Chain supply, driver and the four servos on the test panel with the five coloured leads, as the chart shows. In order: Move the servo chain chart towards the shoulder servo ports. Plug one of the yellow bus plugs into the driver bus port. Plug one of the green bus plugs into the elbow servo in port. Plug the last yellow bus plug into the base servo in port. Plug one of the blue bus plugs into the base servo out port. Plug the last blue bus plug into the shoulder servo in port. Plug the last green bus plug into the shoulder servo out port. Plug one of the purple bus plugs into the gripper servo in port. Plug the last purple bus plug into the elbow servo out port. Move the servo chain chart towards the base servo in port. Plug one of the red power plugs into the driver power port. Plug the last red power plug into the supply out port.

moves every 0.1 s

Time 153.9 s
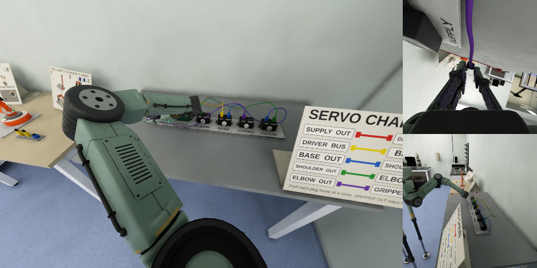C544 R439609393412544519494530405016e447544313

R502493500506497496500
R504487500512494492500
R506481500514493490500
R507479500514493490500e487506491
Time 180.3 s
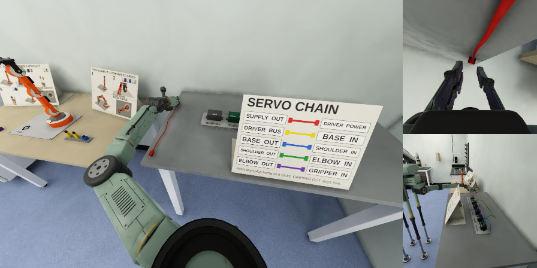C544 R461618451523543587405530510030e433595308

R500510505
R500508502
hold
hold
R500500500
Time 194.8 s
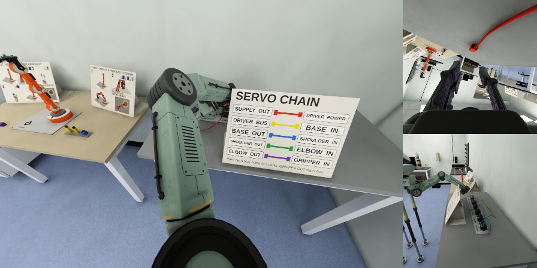C544 R482608388415549481536529411040e484543333

hold
R500507500500500500495
R498519502
R493525501
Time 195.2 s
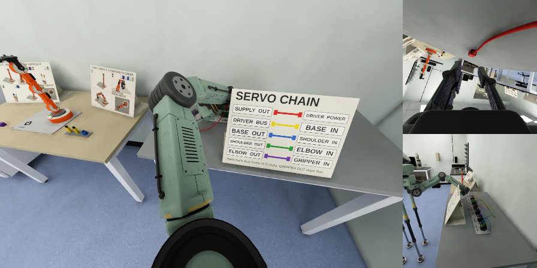C544 R482613388415549481536529411035e483546334

R487521497
R486515494
R491511496e496501499
R497509499
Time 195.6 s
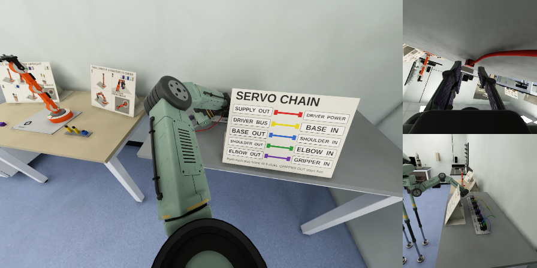C544 R477619387415549481536529411035e480548334

R500505500
hold
hold
R501500500500500500472
hold
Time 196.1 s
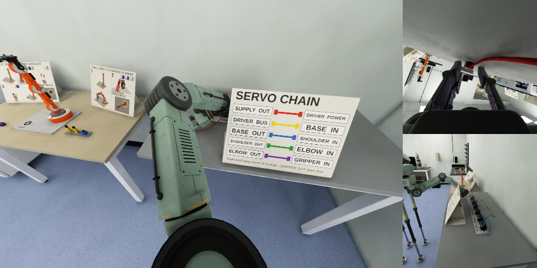C544 R477620387415549481536529411034e480549334

hold
hold
hold
hold
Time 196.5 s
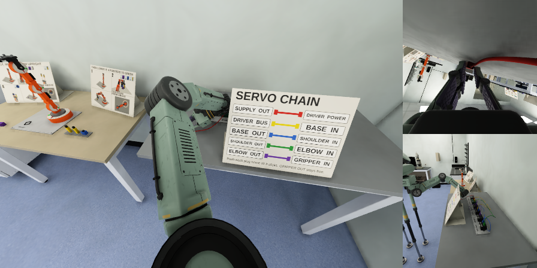C544 R477620387415549481536529411017e480549334

hold
hold
R500500500
R500495500
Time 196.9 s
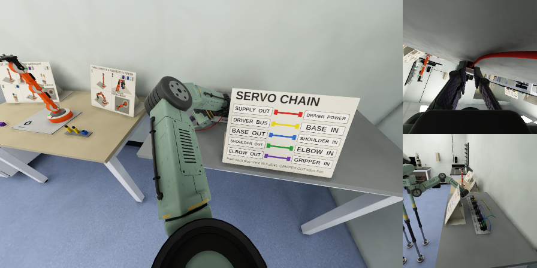C544 R477620387415549481536529411016e480549334

R500488500
R500476500
R499469500
R499478500
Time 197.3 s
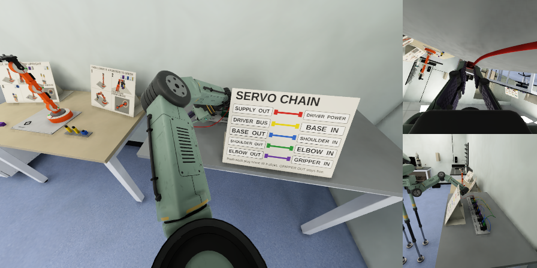C544 R477611387415549481536529411016e480544332

R500493500
hold
hold
hold
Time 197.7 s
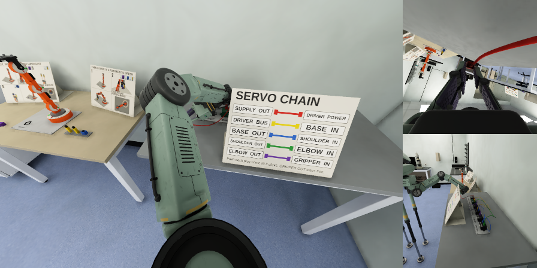C544 R477609387415549481536529411016e480543332

R500494502505497495500e498492496
R501487506510493490500
R502482509512490488500
R504482511512490489500
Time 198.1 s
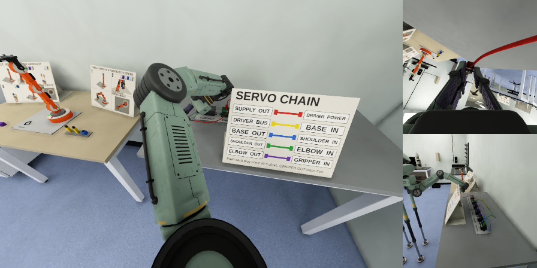C544 R478604389423561480548534419016e478540329

R507482513512491489500
R509484513512491489500
R510485515513491488500
R512487516512491488500e500494497
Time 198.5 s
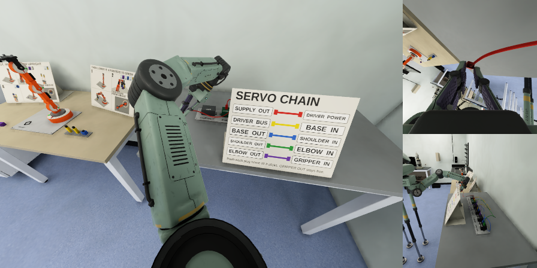C544 R482597395438577483565538434016e476537327

R513488516512491488500
R514489516512491489500
R515491516512491489500
R516492517512491489500e494507501
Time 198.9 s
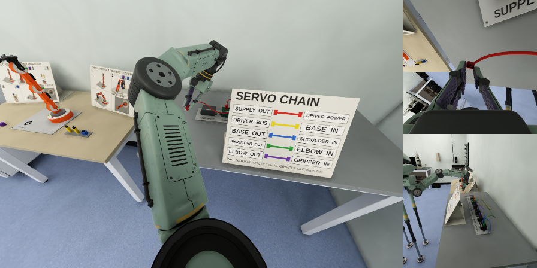C544 R488592402454588490579536451016e476536327

R516494517512491488500e492508502
R516496517512491488500e491509501
R517496517513491489500e490510501
R517498517512491489500
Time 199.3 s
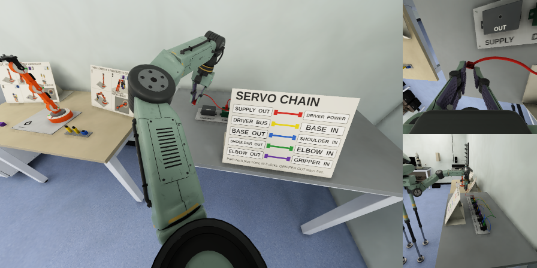C544 R495590409471596502591528469016e472541328

R518500517512491488500e490511501
R519502517512490488500e489513501
R518505516512491489500e487512499
R518508515512491489500e484517499
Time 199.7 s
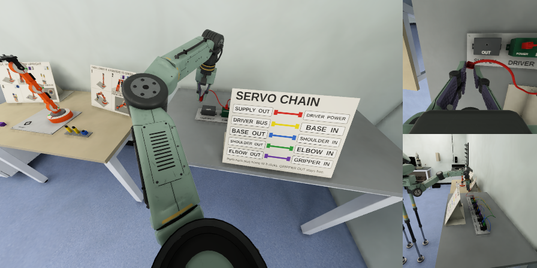C544 R503591417486598516598516486016e469545329

R517511513513491488500
R516514512513491488500
R514517509513491488500
R511519506512491488500
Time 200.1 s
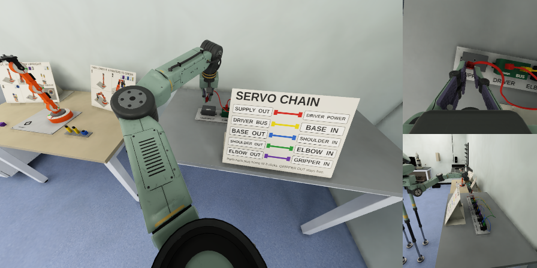C544 R510597422500594534600500502016e460552327

R508517504512491488500
R505513502511492489500
R503507500507495493500
hold
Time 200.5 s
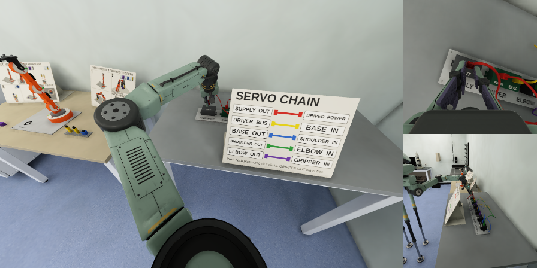C544 R513602423508587548598484512016e452557323

hold
hold
hold
hold
R500505499500500498500
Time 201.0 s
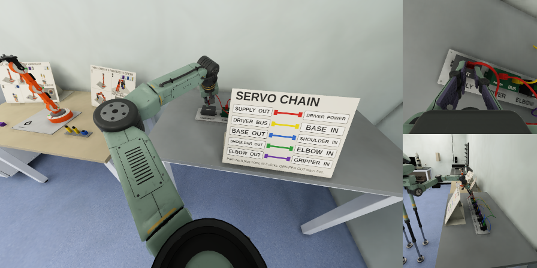C544 R513602423509587548598483512016e451557323

R499510499500500497500e494505497
R499509501
R500505503500500499500
R501503503
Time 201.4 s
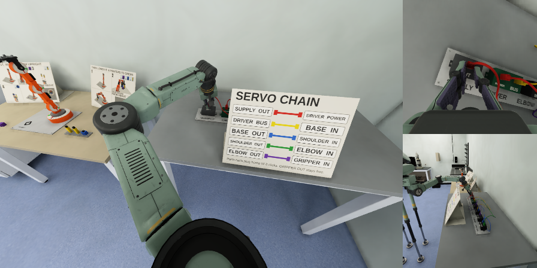C544 R513606424511587548597480512016e450559323

R500503501
R500504500
R500505501
R500505501499500500500
